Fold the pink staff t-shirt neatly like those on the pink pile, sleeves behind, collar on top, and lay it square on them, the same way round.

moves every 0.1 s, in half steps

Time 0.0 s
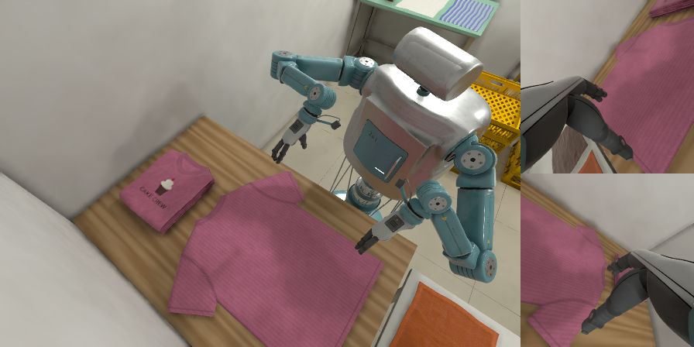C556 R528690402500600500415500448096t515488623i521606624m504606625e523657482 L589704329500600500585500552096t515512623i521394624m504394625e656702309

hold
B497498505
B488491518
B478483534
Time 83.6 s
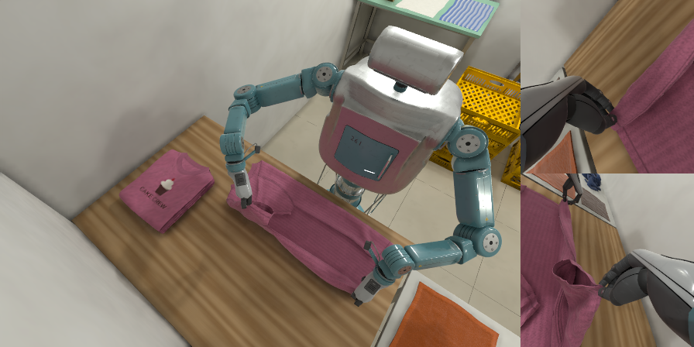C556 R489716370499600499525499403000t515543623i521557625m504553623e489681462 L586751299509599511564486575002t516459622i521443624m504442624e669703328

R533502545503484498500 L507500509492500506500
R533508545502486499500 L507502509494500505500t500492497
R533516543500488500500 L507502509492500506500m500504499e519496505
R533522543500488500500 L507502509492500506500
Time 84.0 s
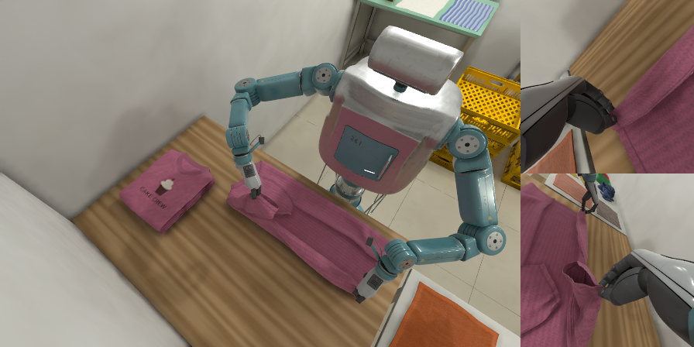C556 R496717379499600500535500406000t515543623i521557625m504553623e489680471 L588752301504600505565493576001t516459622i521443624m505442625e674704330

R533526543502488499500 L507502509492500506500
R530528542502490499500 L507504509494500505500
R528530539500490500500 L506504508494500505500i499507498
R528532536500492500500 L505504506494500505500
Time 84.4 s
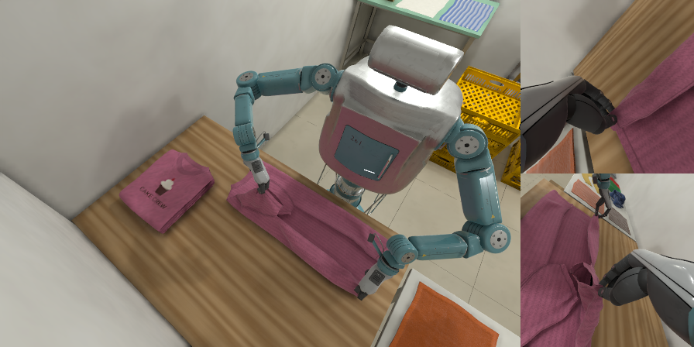C556 R502723388499600500543500409000t515543623i521557625m504553623e491679480 L589752303500600500565500576001t516459622i521443624m504442625e678704332

R528536536502494499500 L505504506494500505500
R526538536502496499500 L505504506494500505500
R523542533500496500500 L503506508494500505500
R523544530500496500500 L502506506494500505500t501491497
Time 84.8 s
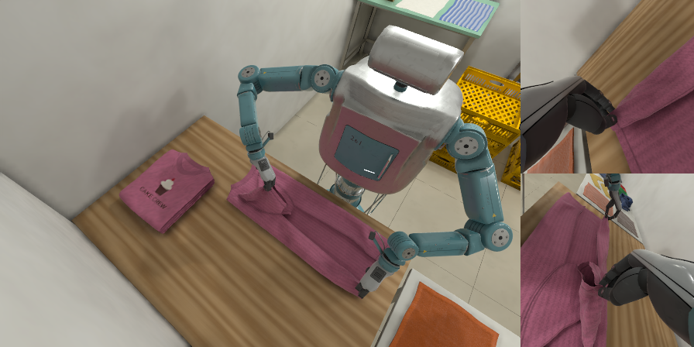C556 R508731395499600500546501411000t515543623i520557625m504553623e493677486 L590753304497600495565506576001t516459623i521443625m504442625e680705333

R522546528 L504508505494500505500
R520548525500498500500 L504506505494500505500
R518550524 L504506505495500504500i500507497m500504498
R517550522 L504508505495500504500
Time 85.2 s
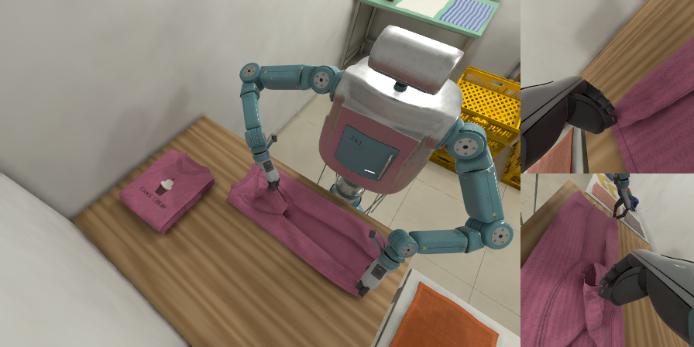C556 R513742401499600500547501412000t515543623i520557625m504553623e494678490 L590754305493599491564511576001t516459623i521443625m504442625e683706335

R512546519 L502508503494500502500
R510540515 L502508503
R507532509 L501506502497500502500
R505524506 L503504500
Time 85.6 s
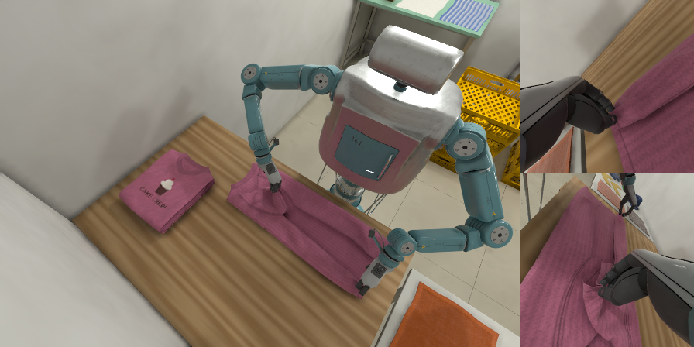C556 R515750404499600500547500412000t515543623i520557625m504553623e495679491 L591756305492599488564515575001t516459623i521443625m504442625e684707337

hold
L500500500
hold
hold
R504508502 L504504505
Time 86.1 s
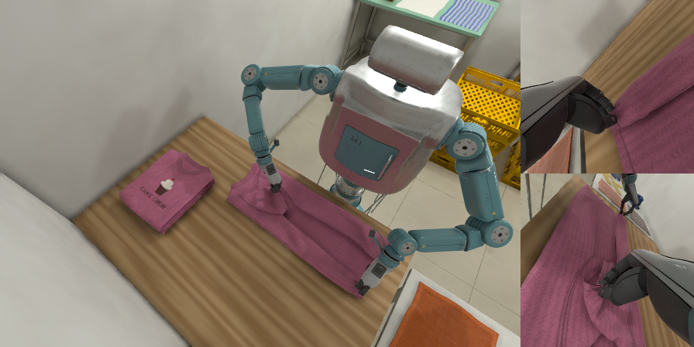C556 R515752404499600500547501412000t515543623i520557625m504553623e496680491 L591756305491599488564515575001t516459623i521443625m504442625e684707337

R507516505 L506508508
R506520508 L507508509
R506518508 L509508511
R505518506 L509508511
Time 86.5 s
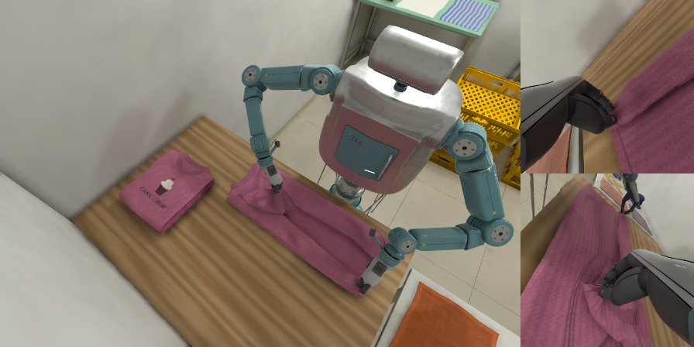C556 R516755406499600500547500412000t515543623i520557625m504553623e496681492 L592758307491599488564515575001t516459623i521443625m504442625e686707338

R505518506 L507508509
R504512505
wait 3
Ri500490497 Li499507498
Rt501501499i500497498m500505501 Lt500499499i499501499m500499499
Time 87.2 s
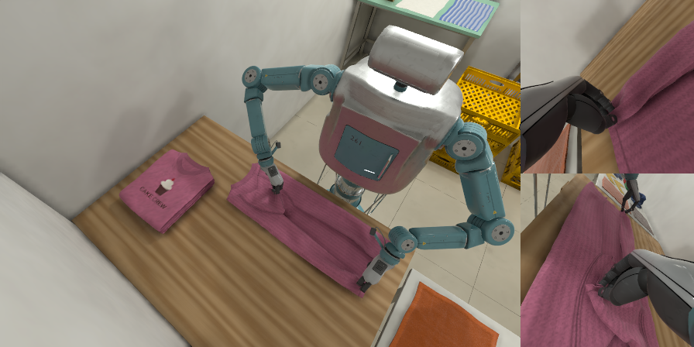C556 R517758407499600500547501412000t515543623i521557625m504553623e497682492 L593759309491599488564515575001t516459623i521443625m504442625e686707339

Rt500487501i500508500m500514502 Lt499511501i500491500m500491500
Rt500479502i500515500m500517502 Lt499519502i500485501m500486501
Rt500480502i500515501m500513501 Lt499518502i500486501m500488501
Rt500489500i500508500
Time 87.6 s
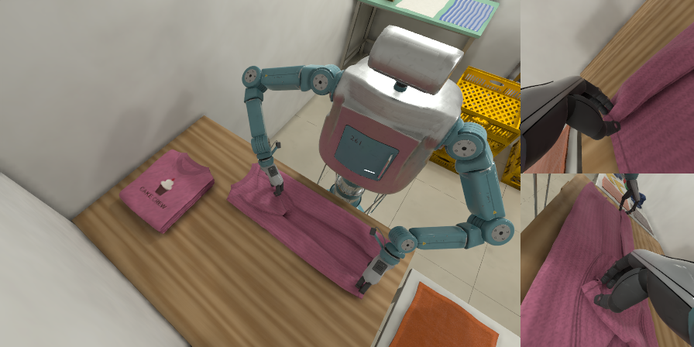C556 R517758407499600500547501412030t515525625i521570625m504570625e497682492 L593759309491599488564515575030t515475624i521430625m504430625e686707339

Rt500496500 Lt500504500
Rm500501500
hold
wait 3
R500494500 L501494502
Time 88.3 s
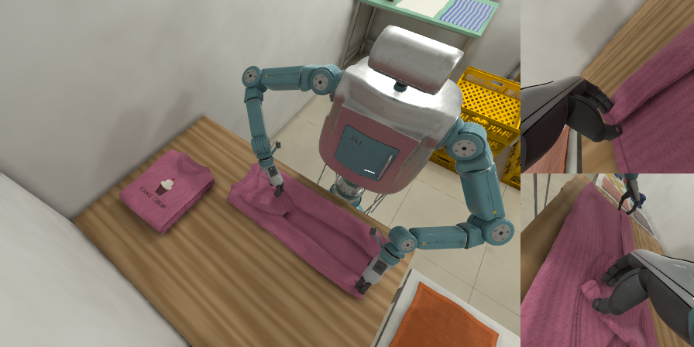C556 R517758407499600500547501412036t515521625i521572625m504572625e497682492 L593759309491599488564515575036t515479624i521427625m504428625e686707339

R501486502 L501486502502502499500
R501476502 L501476502
R503470500 L501470502503504498500
R503466500500498500500 L501468502503508498500
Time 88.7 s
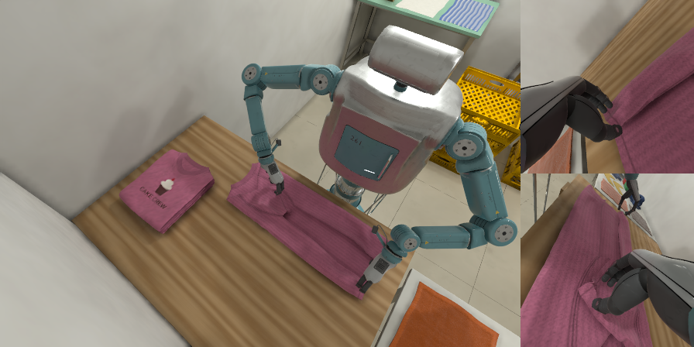C556 R517753407499600500547501412036t515521625i521572625m504572625e496679493 L594755309492599489566513574036t515479624i521427625m504428625e687705337

R503466500 L500466500503512495500
R506468498499498498500 L500468500503516495500
R509470498 L499470498505522496500
R512472496500496500500 L499474498506526495500
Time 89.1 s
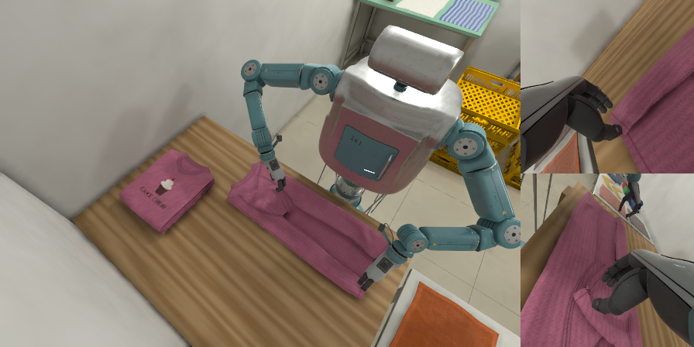C556 R519746407500600500549500413036t515521625i521572625m504572625e495676494 L594748309494600492574510566036t515479624i521427625m504427625e688700333

R515472493 L499476498505526493500
R517476489502496499500 L499478498505526493500
R517478489 L498480497506524495500
R518482491500498500500 L498484497505522496500
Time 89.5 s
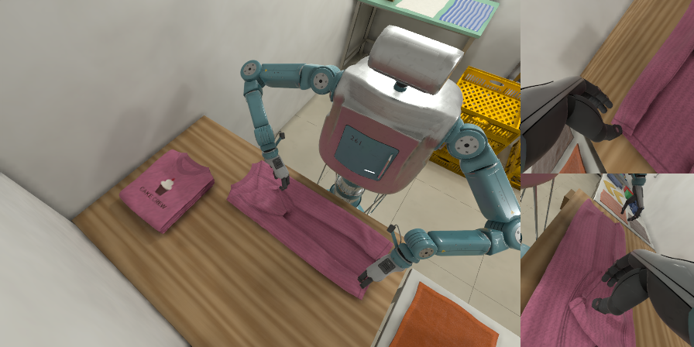C556 R522741405500600500551500414036t515521625i521572625m504572625e495676492 L594743309497600497586504551036t515479624i521427625m504427625e688694329

R518486491 L498490497503520495500
R514492492500498500500 L498494497502516496500
R509494493 L498496497502510499500
hold
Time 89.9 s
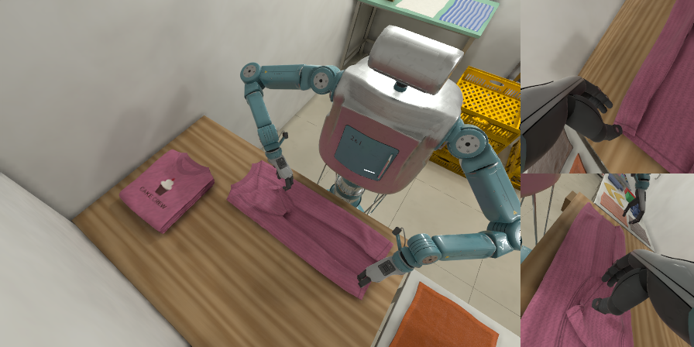C556 R525739403500600500552501414036t515521625i521572625m504572625e495678491 L593741308500600499591501541036t515479624i521427625m504427625e688692327

L500500500502502499500
hold
L500500500500500500500
hold
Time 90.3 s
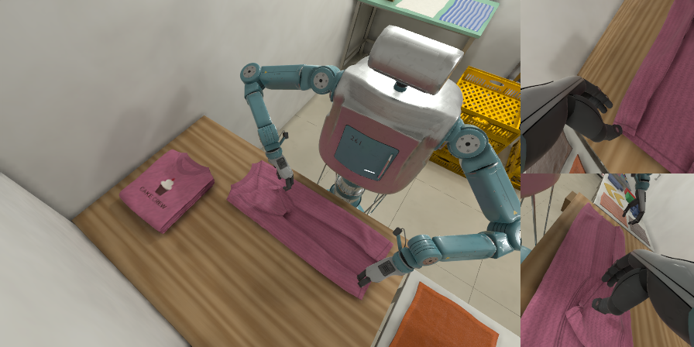C556 R525739403500600500552500414036t515521625i521572625m504572625e495678491 L593741308500600500592500540036t515479624i521427625m504427625e687691327

hold
B499502498
B496507492
R503500500 B492514483
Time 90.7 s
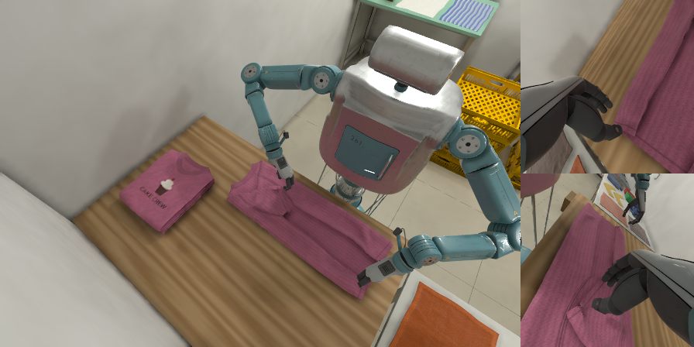C556 R526739404500600500551500414036t515521625i521572625m504572625e497678492 L593741308500600499592500539036t515479624i521427625m504427625e688691326

B488523475
B484530467
B480537459
B477543452
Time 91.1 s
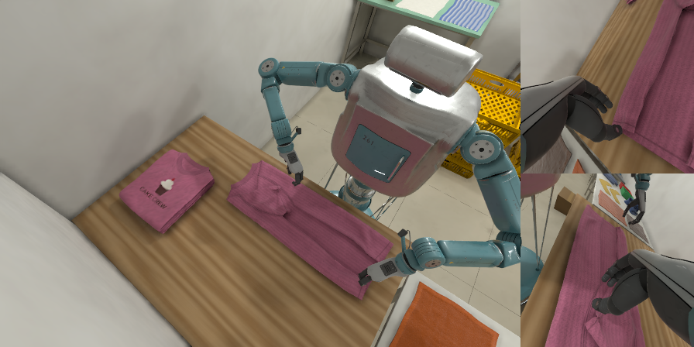C556 R538739410500600500542500409036t515521625i521572625m504572625e517678501 L595741309500600499595500530036t515479624i521427625m504427625e691691317

B475548446
B474553442
B472556438
B471559435
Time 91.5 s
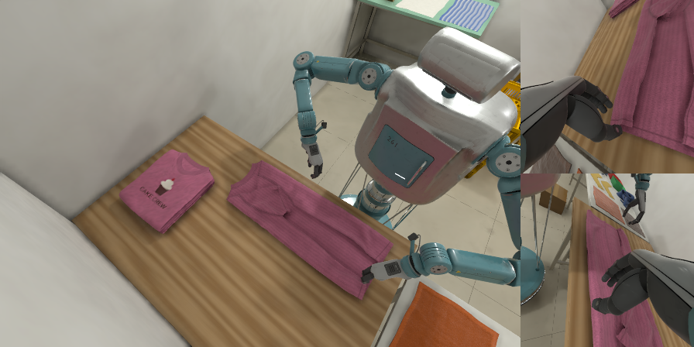C556 R560739419500600500525500403036t515521625i521572625m504572625e556678512 L598741309500600499599500512036t515479624i521427625m504427625e694691300

B470561433
B470561432
B471560433
B471559435
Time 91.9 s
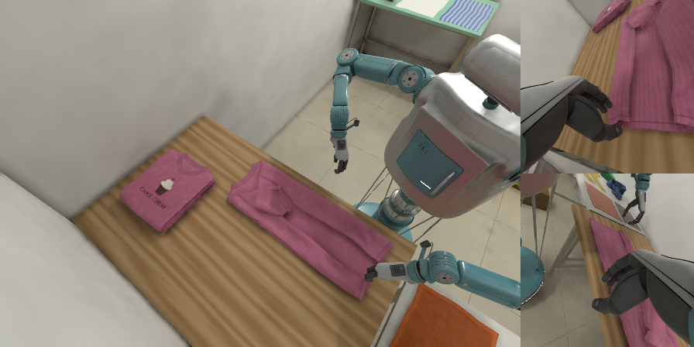C556 R588739424500600500504500400036t515521625i521572625m504572625e603678516 L602741308500600499600500491036t515479624i521427625m504427625e694691280

B472556438
B474552441
B476548446
B478543453
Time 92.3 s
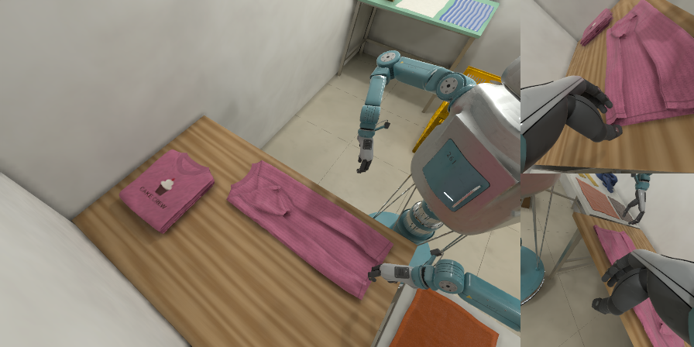C556 R612739424500600500486500401036t515521625i521572625m504572625e644678511 L605741307500600500596500473036t515479624i521427625m504427625e690691262

B481536460
B484530466
B488523474
B492515483
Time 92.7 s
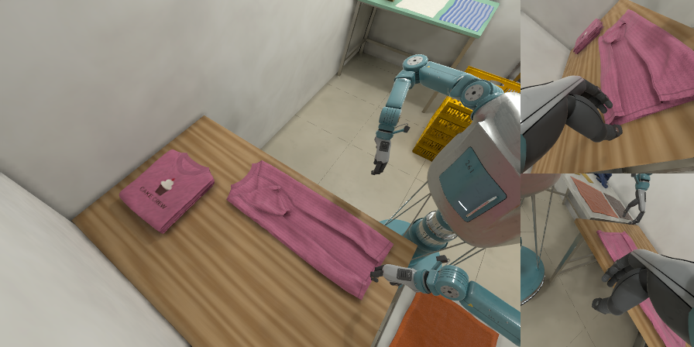C556 R626739421500600501475500403036t515521625i521572625m504572625e667678504 L607741306500600500593500463036t515479624i521427625m504427625e686691252

B496507492
hold
hold
hold
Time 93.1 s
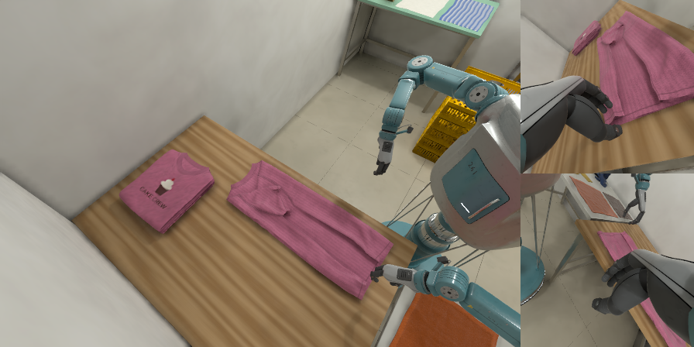C556 R628739421500600500474500403036t515521625i521572625m504572625e670678503 L607741306500600500592500462036t515479624i521427625m504427625e686691251

hold
hold
hold
Re491484502
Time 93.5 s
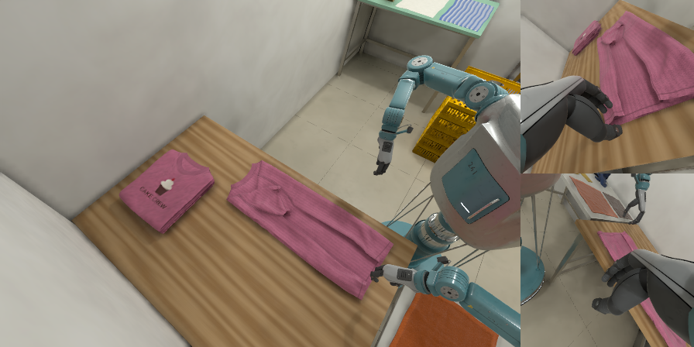C556 R628739421500600501474500403036t515521625i521572625m504572625e670678503 L607741306500600500592500462036t515479624i521427625m504427625e686691251

Re487474503
hold
Re491482502
Re488478501
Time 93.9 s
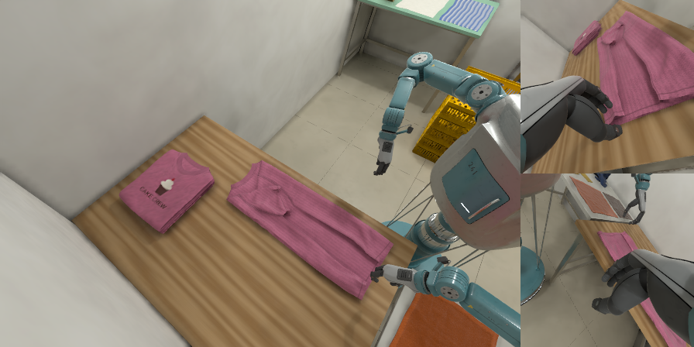C556 R628739421500600501474501403036t515521625i521572625m504572625e668674504 L607741306500600500592500462036t515479624i521427625m504427625e686691251

Re490480500
Re492484499 Li500501500m500501500
R498500494500504500500 L498500501
R495500484500510500500 L496500501
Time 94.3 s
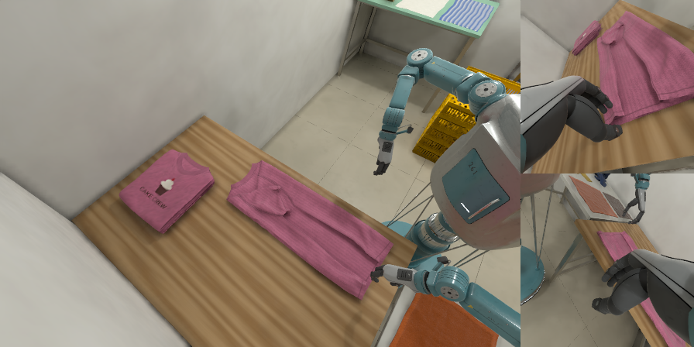C556 R628739420500600501473500404036t515521625i521572625m504572625e666671504 L607741306500600500592500462036t515479624i521428625m504428625e686691251

R492502471500518500500 L492500499500502500500
R489502463500524500500 L490500497
R487500454500528500500 L489500499500504500500
R485500448500532500500 L487502500500504500500
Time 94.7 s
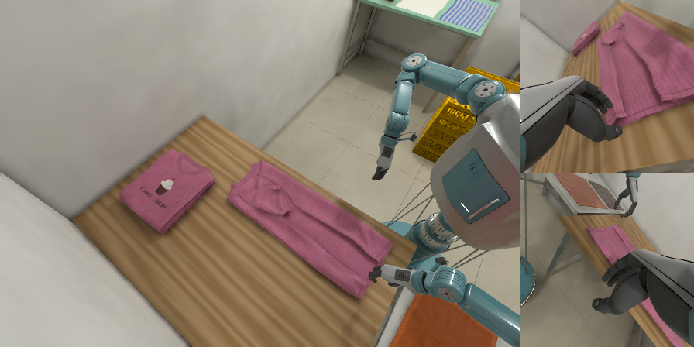C556 R626739413500600501458501409036t515521625i521572625m504572625e661676500 L605741306500600500592500460035t515479624i521428625m504428625e684692252

R485502445500534500500e459540464 L486502498500504500500
R488504446498536501500 L486502498500504500500
R488502446498536501500 L486502498500504500500
R489502447500536500500 L487502500
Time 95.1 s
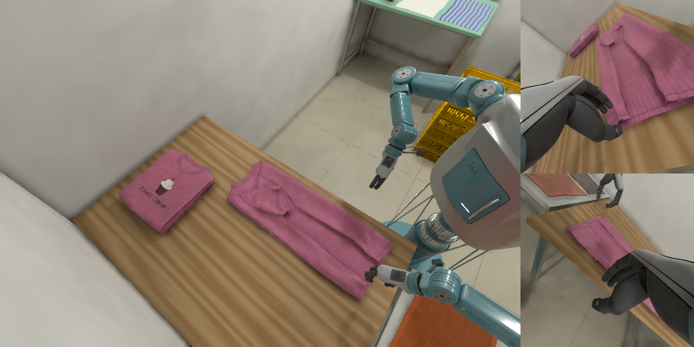C556 R623739401500600500436500423036t515521625i521572625m504572625e653685491 L602742306500600500591500458035t515479624i521428625m504428625e682692253

R491504449500536500500 L487502500500504500500
R491504449498536501500 L486502498
R492504451500534500500 L486502498500504500500
R495504451500534500500 L487502500500504500500
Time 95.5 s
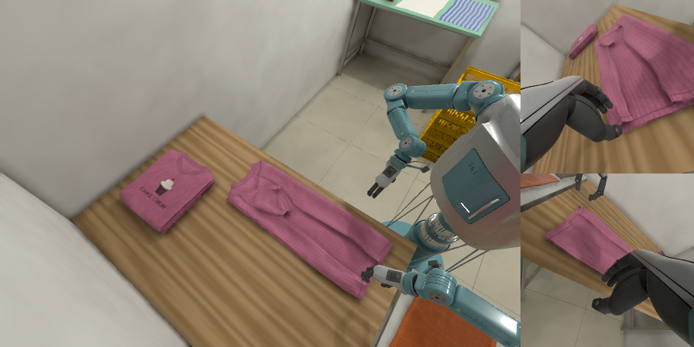C556 R621740391500600500419500442036t515521625i521572625m504572625e646697478 L599742306500600500589500455035t515479624i521428625m504428625e680693254

R496506452500536500500 L487502500500504500500
R497506451500536500500 L489502499500504500500
R497504451501534502500e481532421 L489502499500504500500
R500506452501534502500 L486504498500504500500
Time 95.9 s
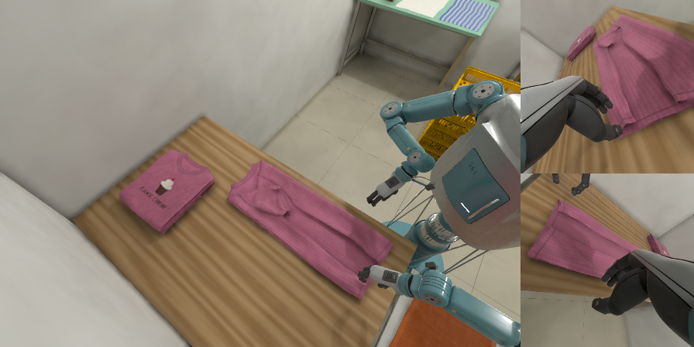C556 R620741380500600500406500465036t515521625i521572625m504572625e642705462 L596743305500600500588500453035t515479624i521428625m504428625e678693255

R503506452500534500500 L486504501500506500500
R505506451500534500500 L487506500500506500500
R506506452500534500500 L489508499500506500500
R506508452500534500500 L489508499500504500500
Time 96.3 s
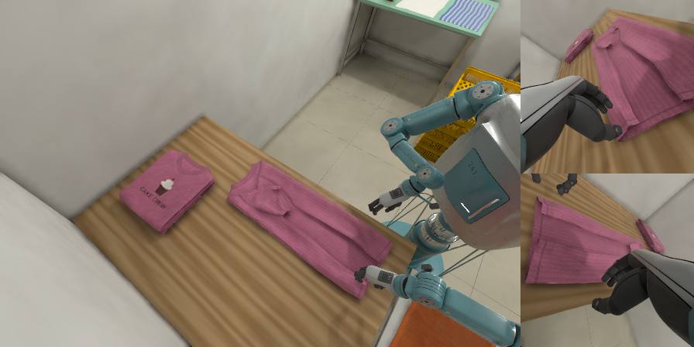C556 R620743370500600500401501490036t515521625i521572625m504572625e642711444 L594744305500600500586500449035t515479624i521428625m504428625e676693257

R506510452500534500500 L487508500500504500500
R509510453500534500500e507506421 L488510501501506502500
R511510453500534500500e469466428 L489512499500506500500
R508512455501534502500e439426431 L489514499500506500500
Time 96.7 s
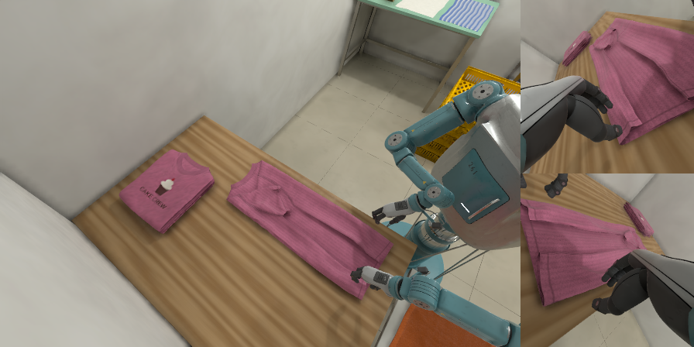C556 R622745360501600500401501515036t515521625i521572625m504572625e641711427 L591746305500600500584500446035t515479624i521428625m504428625e674694258

R503514462501536502500e447422432 L489514499500504500500
R503514468500536500500e474444434 L490514500500504500500i500499500m500499500
R504516469498536501500e494466441 L492516499500506500500
R502520470498534501500t500499500i500501500m500501500e508482445 L492520499500506500500t500501500
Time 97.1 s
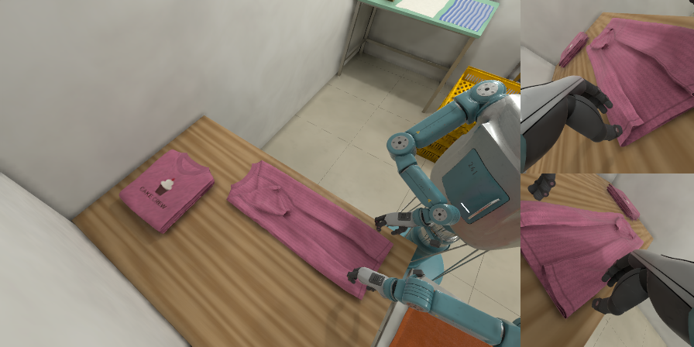C556 R623748352500600501409499540036t515521625i521572625m504572625e634698413 L589749305500600500582500443036t515479624i521428625m504428625e672695260

R502524476499532498500e517498454 L493522498500506500500m500499500
R501528482499528498500 L496524498500506500500
R502526486500520500500 L497522500
R503518490500514500500 L497516500500502500500
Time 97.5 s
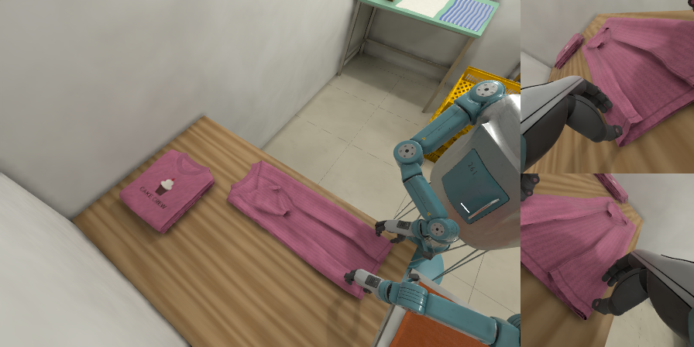C556 R623754348500600500419500558038t515520625i521573625m504573626e638699405 L588754305500600500580500440037t515479624i521427625m504427625e671697262

R501510494500508500500
hold
hold
hold
R501508502 L499510498
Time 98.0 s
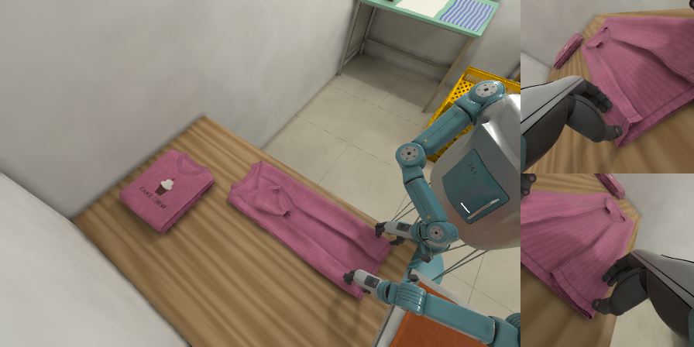C556 R623755347500600500421500561038t515520625i521573625m504573626e639700403 L588755305500600500579500439037t515479624i521427625m504427625e671697262

R500518500 L498520497
R498524501 L496524498
R500520500 L496520498
R500512500 L497512500
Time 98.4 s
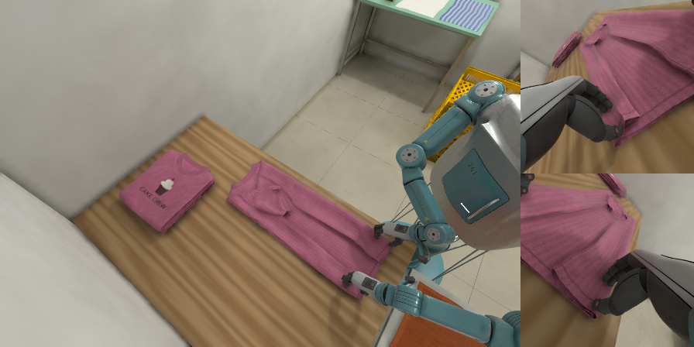C556 R623759347500600501421500561038t515520625i521573625m504573626e641701403 L587759304500600500579500439037t515479624i521427625m504427625e670699264

hold
hold
hold
R500502500 L500500500
R500504500 L500504500
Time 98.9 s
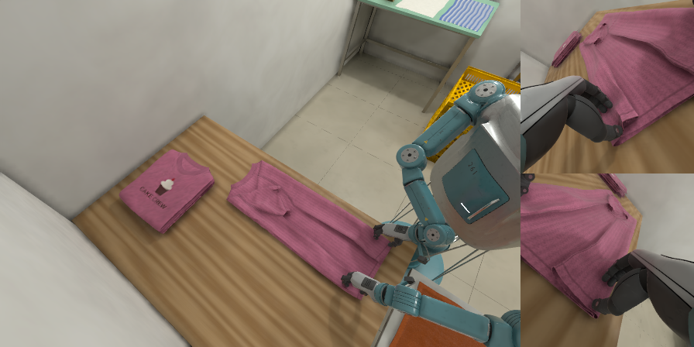C556 R623760347500600500421500561038t515520625i521573625m504573626e641701403 L587760304500600500579500439037t515479624i521427625m504427625e670699264

R500508500 L500510500
R500512500 L500512500
R500512500 L500512500
R500510500 L500510500
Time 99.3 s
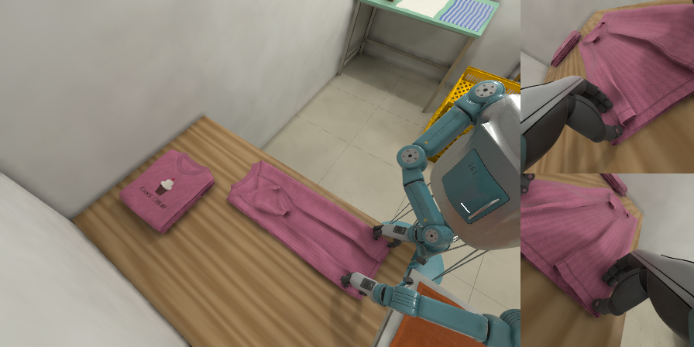C556 R623762347500600500421500561038t515520625i521573625m504573625e642702403 L587762304500600500579500439037t515479624i521428625m504427625e670700264

R500510500 L502512499i500499500
R500500500 L500500500
hold
Lt501500500
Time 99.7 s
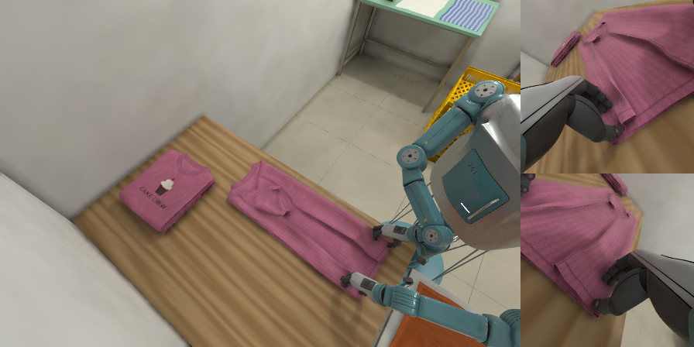C556 R623762347500600500421500561038t515520625i521573625m504573625e642702403 L586762304500600500579500439037t515480624i521427625m504427625e670700264

Li501498500
hold
Lm500499500
L500502500i500499501
R498502501t501500499
R498504501 L500506500
Lt500501500
